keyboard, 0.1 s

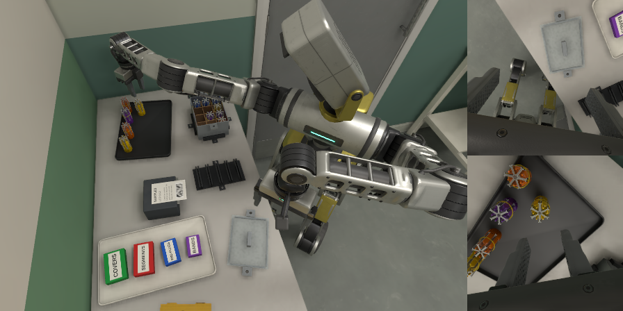R -374 788 879, 1 100 0, 51 0 86, 40. L 120 634 286, 0 100 0, -87 0 50, 110. Base. Camera 934, 1 81 58, 100 -1 0

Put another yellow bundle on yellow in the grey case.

-
